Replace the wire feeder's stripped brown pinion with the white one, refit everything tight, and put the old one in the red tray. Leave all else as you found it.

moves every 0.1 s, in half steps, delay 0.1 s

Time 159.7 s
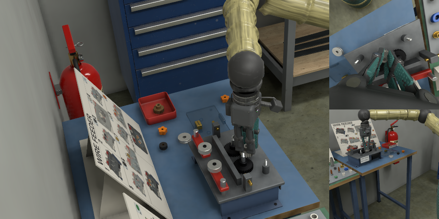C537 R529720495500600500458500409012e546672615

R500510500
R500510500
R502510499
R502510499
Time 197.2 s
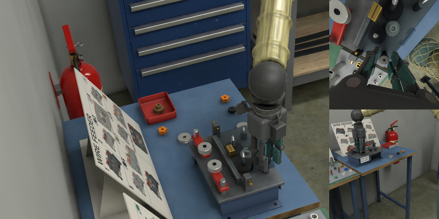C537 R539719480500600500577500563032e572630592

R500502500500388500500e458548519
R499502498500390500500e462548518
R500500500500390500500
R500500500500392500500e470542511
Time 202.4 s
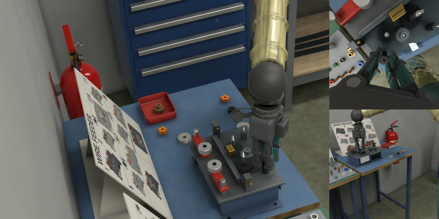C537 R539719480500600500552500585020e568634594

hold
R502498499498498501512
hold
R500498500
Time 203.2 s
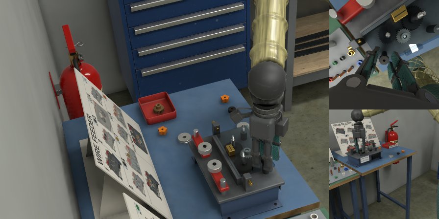C537 R539719480500600499551501586032e567634595

hold
R502472499502500501500e504496499
R501444504502496501506e508488506
R498442528502476499500e503492530
R492458557502454499500e492504561
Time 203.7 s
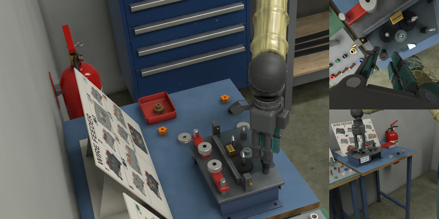C537 R539711481499600500548500588038e568633595

R486480590500434500500e481522596
R482492612500420500500e476536618
R482498625502414499500e476546627
R482500625502412499500e482550627
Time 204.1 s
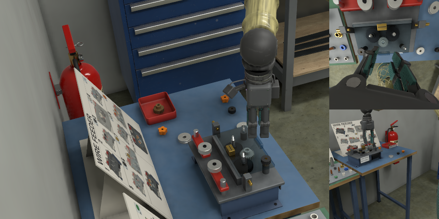C537 R536707501499600500498500600038e565637614

R482502625502412499500e488556625
R484506624502412499500e493560619
R483526620502412499500e495568612
R484550612502412499500e496576604
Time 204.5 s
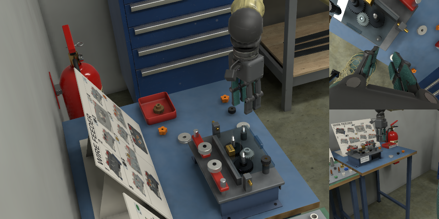C537 R532708528499600500437500578038e562649642

R484568605504412499500e500580596
R485578601502412499500e503586591
R488578596502414499500e509580585
R488576591502418499500e514578579
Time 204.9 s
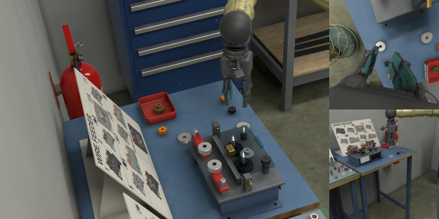C537 R529723551500600500403500523038e562666664

R491566578502428499500
R492550561502444499500
R495526533502468501500
R500508508
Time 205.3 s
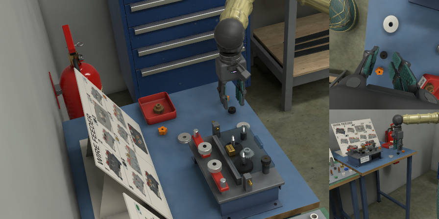C537 R526736566500600500403500475038e566681679

R501500498500498500500
R502498499500500500500
R500502500
R500516500
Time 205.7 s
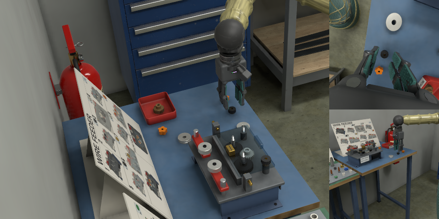C537 R526736567500600500404500473038e566682680

R499532498
R500538500
R500532500500500500462
R502516499
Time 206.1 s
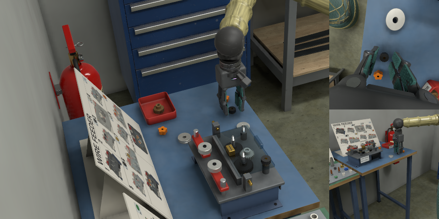C537 R526743567500600501404500473038e566683680

hold
hold
hold
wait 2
R501470483500464500500e494490487
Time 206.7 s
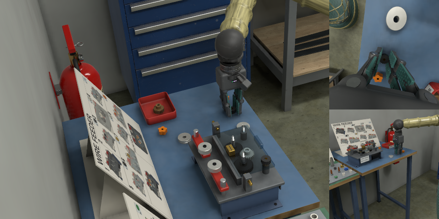C537 R526744567500600500404500473021e566684680

R503440461500426500500e484480469
R505428440500406500500
R507428427500396500500
R505428421500392500500e474458430
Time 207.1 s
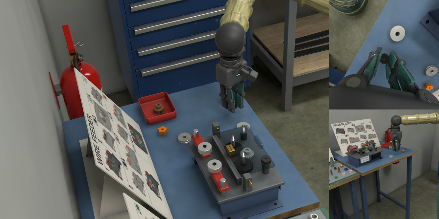C537 R527734559500600500425500434021e563680674

R505430421500390500500e474464429
R505432421500392500500e476468430
R505432421498390501500e480466427
R506436419500390500500e479474425
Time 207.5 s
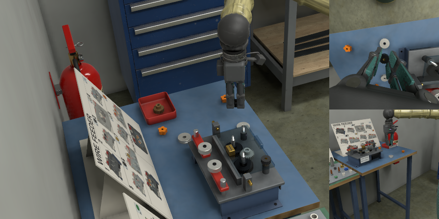C537 R528719543500600501497501400021e558671659

R505442415500392500500e477478419
R506464410500396500500e476486415
R504486411498402501500e477496419
R504512430498416501500e479512437
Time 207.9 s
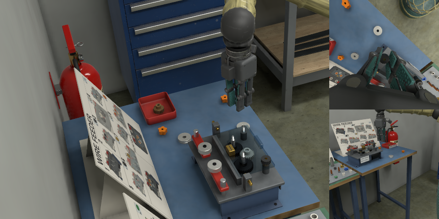C537 R529707525500600501570501428021e553666641

R504528453500436500500
R501532477500464500500
R502526493
R502514499
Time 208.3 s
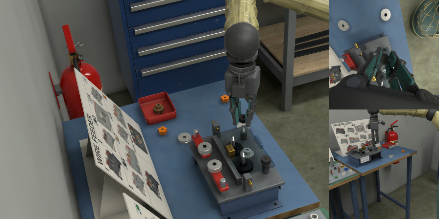C537 R529712513500600501595500468021e549668631

hold
R500502500
hold
hold
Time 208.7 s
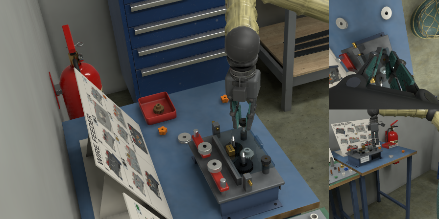C537 R529714513500600501595500469021e549669631

hold
hold
R500498500
hold
R500500500
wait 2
R502500499
R502504499
R500506500
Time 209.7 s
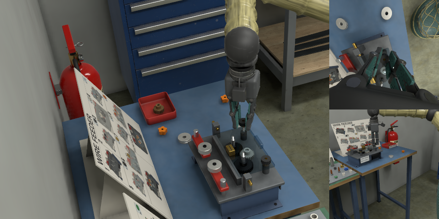C537 R529714513500600501595500469021e549669631

R500508500
R502508499
R502510499
R500512500
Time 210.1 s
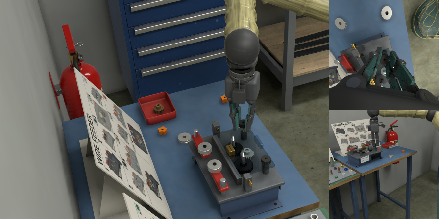C537 R529715514500600500595500469021e549669632

R500512500
R501508502500500500500
hold
hold
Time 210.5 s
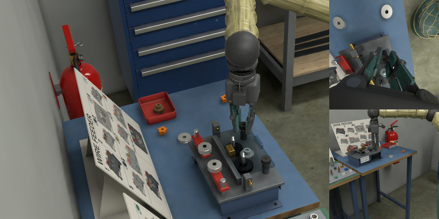C537 R529717513500600500595500469021e549670632

R500506500500544500500e501498502
R500506500500590500500
R500506500500606500500e509480501
R500506500500608500500
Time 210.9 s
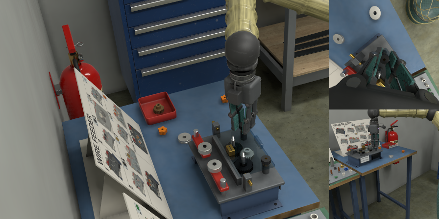C537 R529717513500600500574500433021e549668632

R500506500500608500500e511478501
R500506500500610500500
R500506500499608498500e511478501
R500506500500608500500
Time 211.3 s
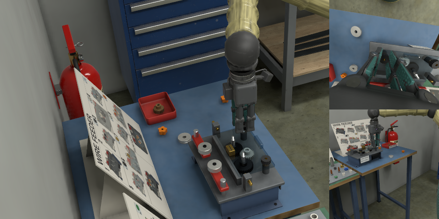C537 R529717514500600500503500400021e552663632

R500504500500608500500e512476498
R500504500500610500500
R500504500500610500500e514472498
R500504500500608500500
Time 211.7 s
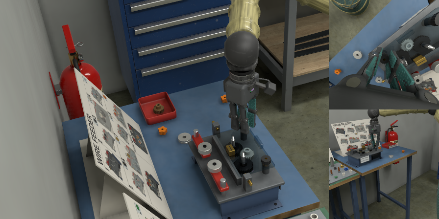C537 R529717514500600500430500428021e555657631

R500504500500608500500e517468495
R499504498500608500500
R499504498500608500500e519468492
R499504498500608500500
